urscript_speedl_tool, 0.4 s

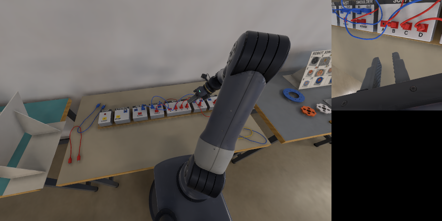R 155 573 488, -58 81 1, 70 49 52, 23. Base. Head -10 54. Camera 770, 0 81 59, 100 0 0

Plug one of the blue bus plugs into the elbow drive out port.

speedl(in_tool([-0.075, 0.047, -0.063, 0.06, 0.12, 0.72]), a=5)
rq_move(202)
set_base([0.000, 0.000, 0.000])
set_head([0.00, 0.00])
